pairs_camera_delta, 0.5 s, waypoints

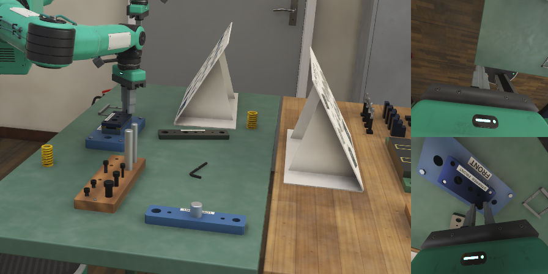R -225 -84 1712, -5 94 34, -62 -29 73, 18. L -249 -376 2202, -5 94 33, -14 32 -94, 0. Base. Camera 582, 5 -94 -34

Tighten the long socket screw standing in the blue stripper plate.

R: position x=+0 y=+0 z=+0 rotation rx=+3.5 ry=-63.9 rz=-22.7 | L: position x=+0 y=+0 z=+0 rotation rx=+0.0 ry=+0.0 rz=-0.1 | base forward=+0 left=+0 turn_left=+0.0
